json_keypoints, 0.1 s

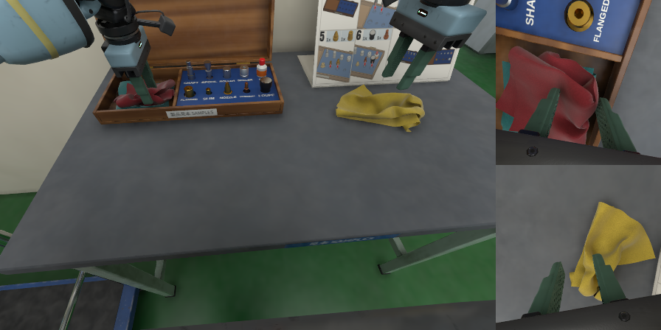R 592 -322 131, 0 -1 -100, 99 17 -1, 36. L 688 201 58, 5 0 -100, -100 -1 -5, 46. Base. Head -4 53. Camera 232 -5 352, 60 -4 -80, -7 -100 0
{"right": {"points": [592.8, -320.1, 251.0, 564.9, -326.5, 131.2, 619.8, -316.9, 130.9]}, "left": {"points": [681.9, 201.1, 178.3, 654.9, 200.6, 56.9, 720.5, 201.2, 60.1]}, "base": [0.0, 0.0, 0.000], "head": [-0.069, 0.926]}

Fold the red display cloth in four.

{"right": {"points": [592.5, -320.2, 251.0, 564.6, -326.5, 131.2, 619.6, -316.9, 130.9]}, "left": {"points": [681.8, 201.2, 175.3, 654.9, 200.6, 53.9, 720.4, 201.3, 57.1]}, "base": [0.1, 0.0, 0.000]}
